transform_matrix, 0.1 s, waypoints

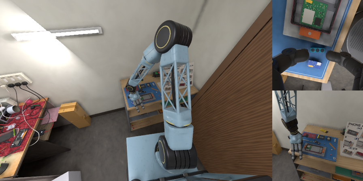R 573 124 30, 4 -13 -99, -93 -36 1, 33, tips 0 -29 158, 30 115 165, 0 27 160, -30 122 160. Camera 18 192 852, 65 -9 -75, -13 -99 0
matrix: 0.353 -0.935 0.043 0.573 -0.926 -0.355 -0.130 0.124 0.137 0.006 -0.991 0.030; gripper: 0.033; thumb: 0.000 -0.029 0.158; index: 0.030 0.115 0.165; middle: 0.000 0.027 0.160; ring: -0.030 0.122 0.160

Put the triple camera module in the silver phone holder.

matrix: 0.350 -0.936 0.040 0.573 -0.928 -0.352 -0.121 0.124 0.127 0.005 -0.992 0.029; thumb: 0.000 -0.030 0.158; index: 0.030 0.121 0.160; middle: 0.000 0.027 0.161; ring: -0.030 0.126 0.156
